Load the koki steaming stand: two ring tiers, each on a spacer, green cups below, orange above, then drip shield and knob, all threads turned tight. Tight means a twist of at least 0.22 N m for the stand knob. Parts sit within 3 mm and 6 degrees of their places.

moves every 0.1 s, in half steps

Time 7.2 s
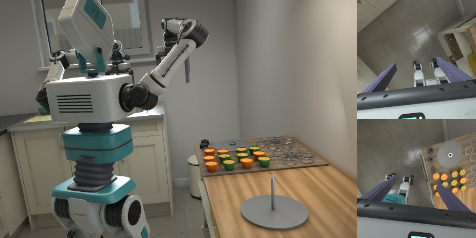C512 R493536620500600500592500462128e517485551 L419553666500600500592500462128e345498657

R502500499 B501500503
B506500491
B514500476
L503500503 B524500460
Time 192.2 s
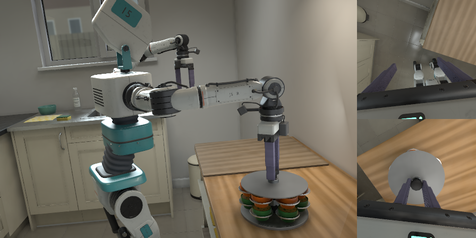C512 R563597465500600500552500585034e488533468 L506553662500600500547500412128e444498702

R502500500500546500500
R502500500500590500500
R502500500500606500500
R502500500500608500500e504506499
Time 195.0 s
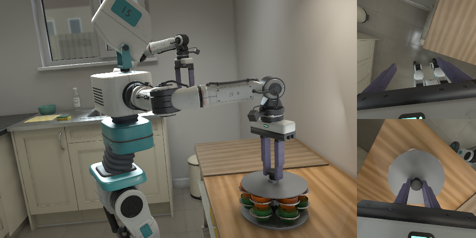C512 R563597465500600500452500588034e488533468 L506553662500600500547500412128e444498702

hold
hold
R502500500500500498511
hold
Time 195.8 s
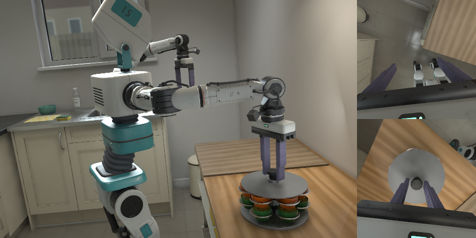C512 R563597465500600500453500588045e488533468 L506553662500600500547500412128e444498702

R498500500500476500500
R498500500500432500500
R500500500498402500500
R500500500498394500500
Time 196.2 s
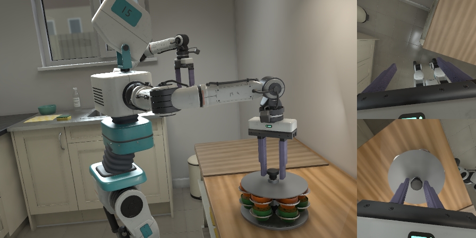C512 R563597465500600500420500560045e488532468 L506553662500600500547500412128e444498702

R500500500500394500500
R500500500500394500500e500506500
R500500500500392500500
R500500500500392500500
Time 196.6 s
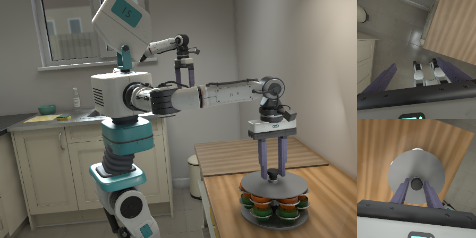C512 R563597465500600500401500485045e488533468 L506553662500600500547500412128e444498702

R500500500500392500500
R500500500500392500500
R500500500498394500500
R500500500498394500500
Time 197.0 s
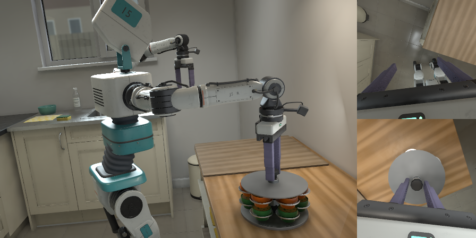C512 R563597465500600500442500418045e488533468 L506553662500600500547500412128e444498702

R500500500500392500500
R500500500500392500500
R500500500500392500500e498506500
R500500500498394500500
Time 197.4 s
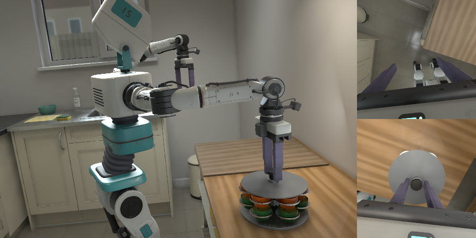C512 R563597465500600501529500404045e488533468 L506553662500600500547500412128e444498702

R500500500498394500500
R500500500498392500500
R500500500500392500500
R500500500500392500500
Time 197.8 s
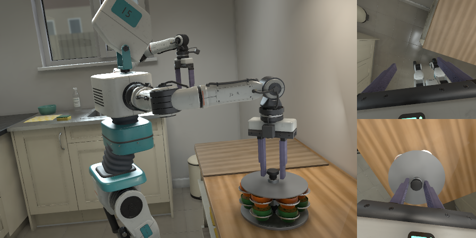C512 R563597465500600500584500446045e488533468 L506553662500600500547500412128e444498702

R500500500500394500500
R500500500500394500500
R500500500500392500500e498504500
R500500500498392500500
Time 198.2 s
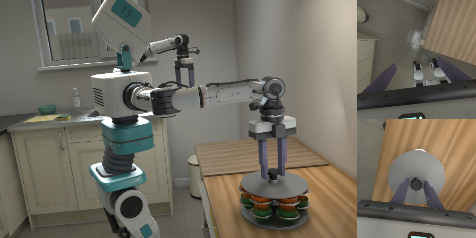C512 R563597465500600500594500533045e488533468 L506553662500600500547500412128e444498702

R500500500498392500500
R500500500500392500500
R500500500500418500500
R500500500500460500500
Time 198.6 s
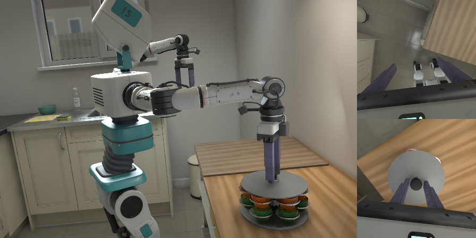C512 R563597465500600500554500584045e488533468 L506553662500600500547500412128e444498702

hold
hold
R500500500500500500480
hold
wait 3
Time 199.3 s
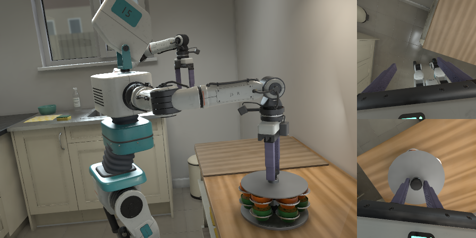C512 R563597465500600500552500585043e488533468 L506553662500600500547500412128e444498702

hold
hold
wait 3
R502500500500546498500
R502500500500590498500e500506498
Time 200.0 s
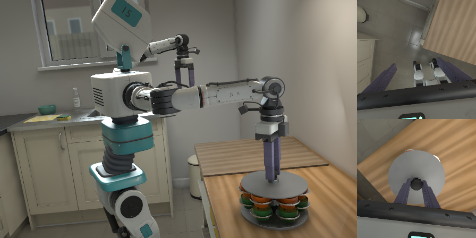C512 R563597465500600499570500571034e488533468 L506553662500600500547500412128e444498702

R502500500502606500500
R502500500502608500500
R502500500500608498500
R502500500500606500500
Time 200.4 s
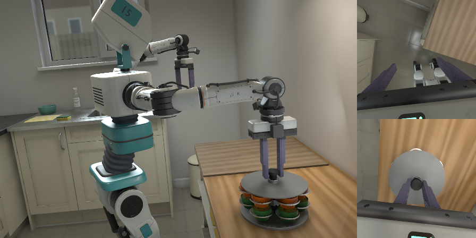C512 R563597465500600500600500499034e488534468 L506553662500600500547500412128e444498702

R502500500500606500500
R502500500500608500500
R502500500500608500500
R502500500500608500500
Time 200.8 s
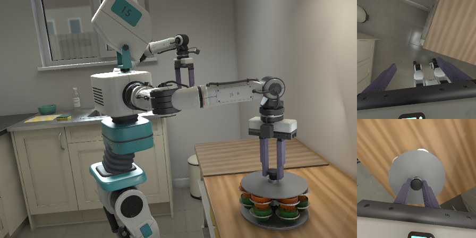C512 R563597465500600500569500427034e488533468 L506553662500600500547500412128e444498702

R502502500500608500500e500504500
R502502500500608500500
R502502500500608500500
R502502500500608500500
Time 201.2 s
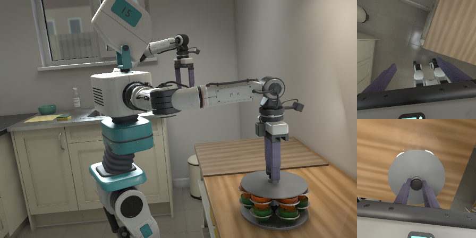C512 R563597465500600500495500400034e488533468 L506553662500600500547500412128e444498702

R502502500500606500500
R502502500500606500500
R502502500500608500500
R502502500500608500500e498504500
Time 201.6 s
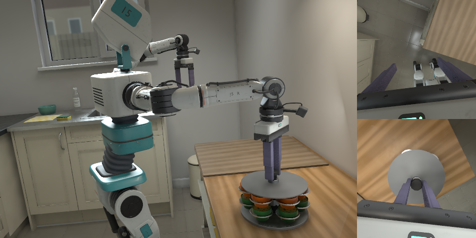C512 R563597465500600500424500435034e488532468 L506553662500600500547500412128e444498702

R502502500500608500500
R502502500500608500500
R502502500500608500500
R502502500500608500500
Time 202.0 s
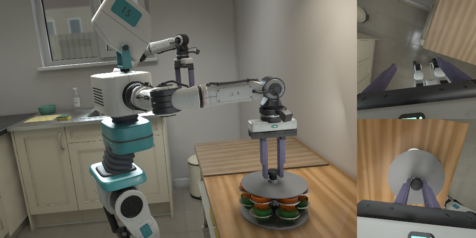C512 R563597465500600500400500510034e488533468 L506553662500600500547500412128e444498702

R502502500500606498500
R502502500500606498500
R502502500500608500500e500504500
R502502500500600500500
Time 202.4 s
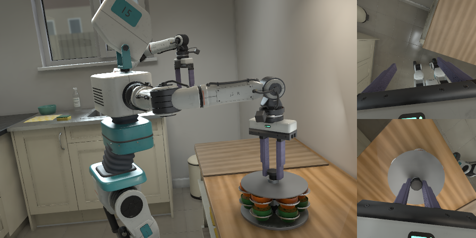C512 R563597465500600500430500572034e488533468 L506553662500600500547500412128e444498702

R502502500500562498500
R500502500500524498500
hold
R500502500500500500500
hold
R502502500500498500511
hold
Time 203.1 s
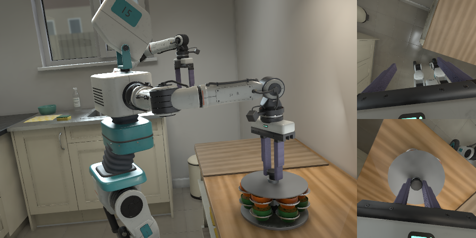C512 R563597465500600500453500588034e488533468 L506553662500600500547500412128e444498702

R500502500500500500500
hold
R500500500500492500500
R500498500500456500500
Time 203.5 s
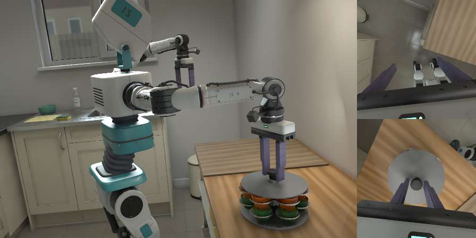C512 R563597465500600500452500588045e488533468 L506553662500600500547500412128e444498702

R500500500500418500500
R500500500500400500500
R500500500500396500500
R500500500500396500500
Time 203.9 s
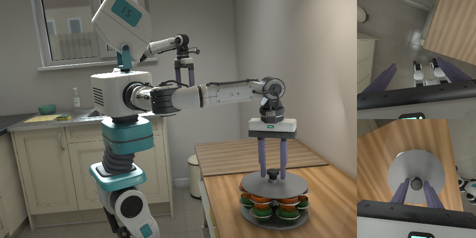C512 R563597465500600500407500536045e488532468 L506553662500600500547500412128e444498702

R500500500498396500500
R500500500498394500500e496504499
R500500500500394500500
R500500500500396500500
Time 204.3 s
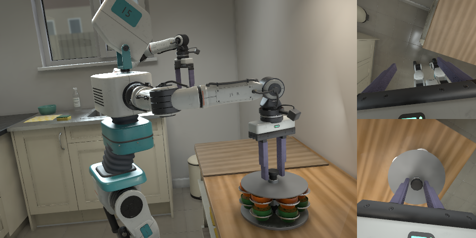C512 R563597465500600500409500459045e488533468 L506553662500600500547500412128e444498702

R500500498500396500500
R500500498500396500500
R500500500500396500500
R500500502500396500500
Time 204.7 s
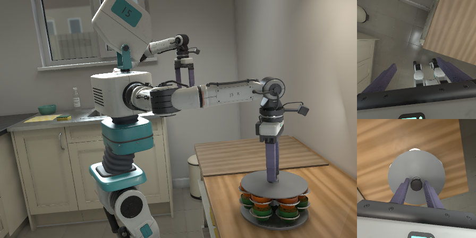C512 R563597465500600500464500407045e488533468 L506553662500600500547500412128e444498702

R500500500498394500500e498504500
R500500500498394500500
R500500500500396500500
R500500500500396500500
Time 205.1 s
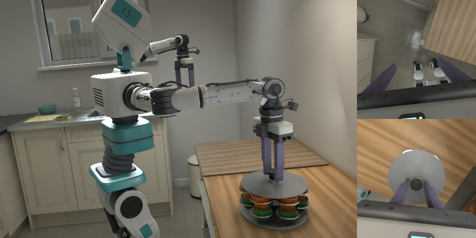C512 R563597465500600500540500409045e488533468 L506553662500600500547500412128e444498702

R500500500500396500500
R500500500498396500500
R500500500498396500500
R500500500500394500500e498504500
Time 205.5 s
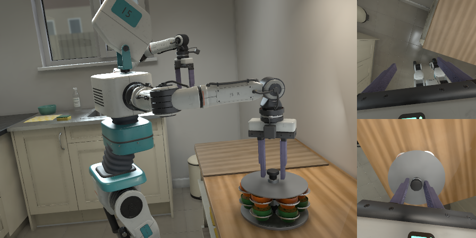C512 R563597465500600500593500464045e488533468 L506553662500600500547500412128e444498702

R500500500500394500500
R500500500500396500500
R500500498500404500500
R500500498500440500500
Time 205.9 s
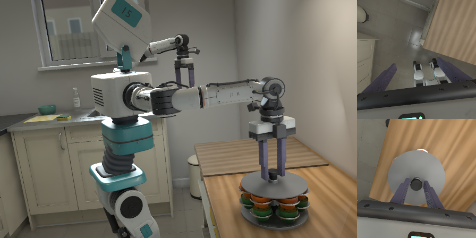C512 R563597465500600500595500531045e488533468 L506553662500600500547500412128e444498702

R500500500500478500500
hold
R500500500500500500480
R500500500
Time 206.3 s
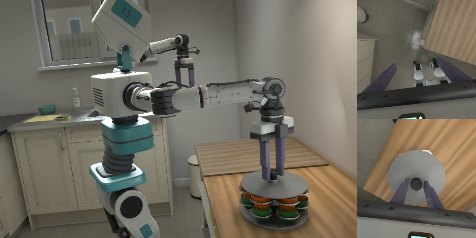C512 R563597465500600500588500547045e488533468 L506553662500600500547500412128e444498702

hold
hold
hold
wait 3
R502500500500544498500
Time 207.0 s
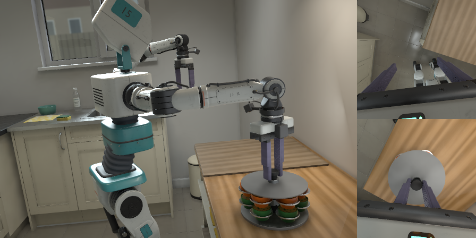C512 R563597465500600500588500547034e488533468 L506553662500600500547500412128e444498702

R502500500500588498500
R502500500500606500500e496506499
R502500500500606500500
R502500500500606500500
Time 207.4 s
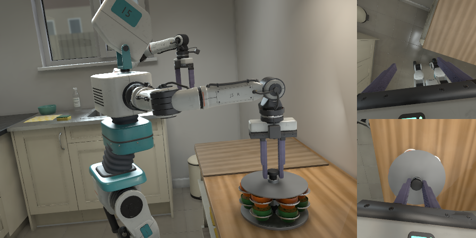C512 R563597465500600500599500487034e488534468 L506553662500600500547500412128e444498702

R502500500500606500500
R502500500500606500500
R502500500500606500500
R502500500500606500500
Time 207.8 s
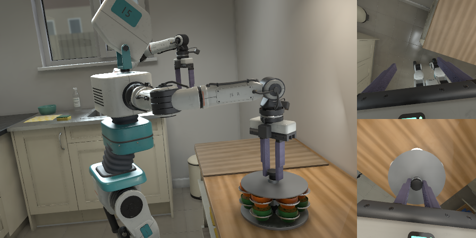C512 R563597465500600500561500420034e488533468 L506553662500600500547500412128e444498702

R502500500500606500500
R502500500500606500500
R502500500500606500500e498504500
R502500500500606498500
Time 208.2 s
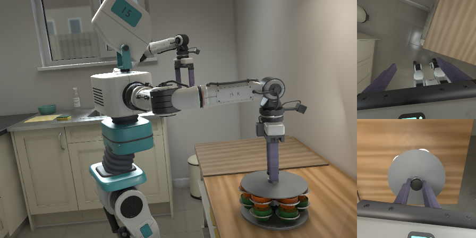C512 R563597465500600500476500403034e488533468 L506553662500600500547500412128e444498702

R502500500500606498500
R502500500500606500500
R502500500502608500500
R502500500500608500500
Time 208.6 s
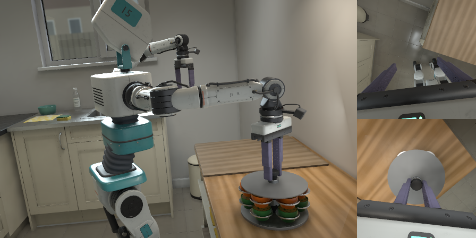C512 R563597465500600500414500450034e488533468 L506553662500600500547500412128e444498702

R502500500500606500500
R502500500500606500500e500504500
R502500500500604500500
R502500500500596500500
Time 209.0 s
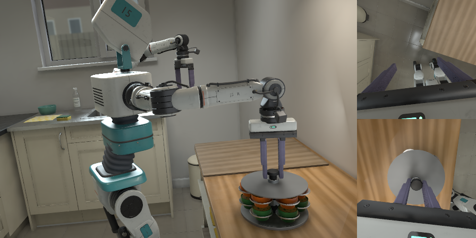C512 R563597465500600500403500526034e488533468 L506553662500600500547500412128e444498702

R500500500500586498500
R500500500500572498500
R500500500500558500500
R500500500500544500500
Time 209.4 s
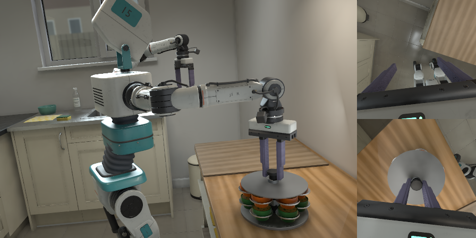C512 R563598465500600500430500572034e488532468 L506553662500600500547500412128e444498702

R500500500500534500500
R500500500500520500500
hold
hold
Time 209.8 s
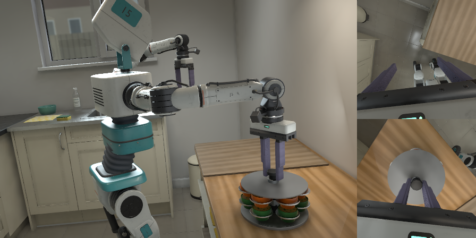C512 R563598465500600500441500581034e488532468 L506553662500600500547500412128e444498702

hold
hold
R499500498
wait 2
R499500498500512500500
R499500498500520500500
R499500498500522500500
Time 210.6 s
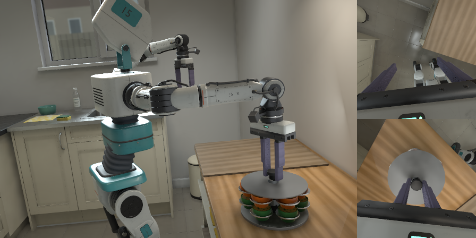C512 R563598465500600500448500586035e488532468 L506553662500600500547500412128e444498702

R500500498500518500500
R500500500500512500500
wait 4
R502500500
R504500501
hold
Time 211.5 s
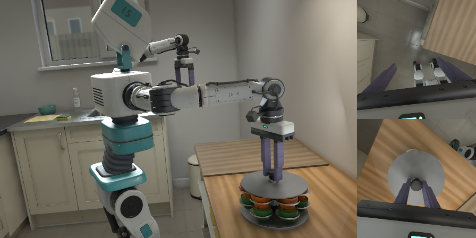C512 R563598465500600500454500589034e488532468 L506553662500600500547500412128e444498702

hold
R500500500500500500500
hold
hold
hold
R502500500500500500514
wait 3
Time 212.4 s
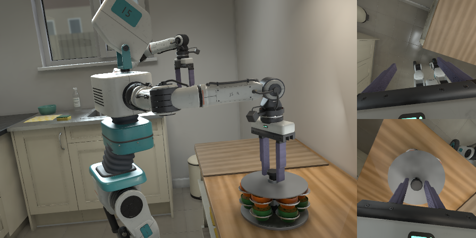C512 R563598465500600500454500589048e488532468 L506553662500600500547500412128e444498702

hold
R498500500
R500492500
R502472500500502500500
R494452507500498500500
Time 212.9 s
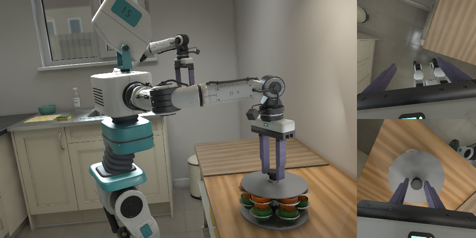C512 R563595465500600500454500589048e488532468 L506553662500600500547500412128e444498702

R475440521500490500500
R451440534500480500500
R433456548500472500500
R423472556500468500500
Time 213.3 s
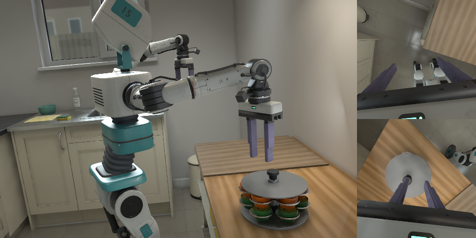C512 R554583472501600499443501582048e480529466 L506553662500600500547500412128e444498702

R423480558501466502500
R431484552501470502500
R445488541502478500500
R463492528502484500500e471484501
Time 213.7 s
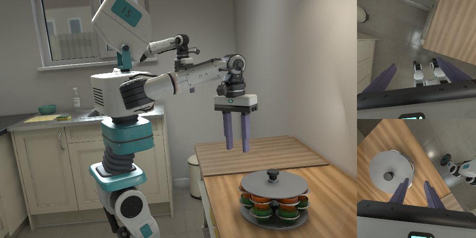C512 R539579483501600499427501568048e467526465 L506553662500600500547500412128e444498702

R483496512e487482503
R497500503501498502500e498492501
Re502498500
hold
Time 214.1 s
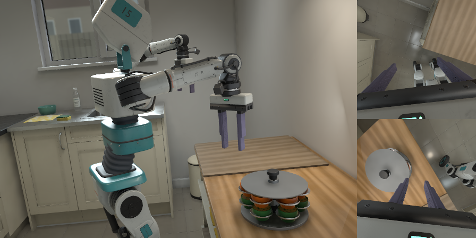C512 R538579484501600500424501565048e466524465 L506553662500600500547500412128e444498702

hold
hold
hold
hold
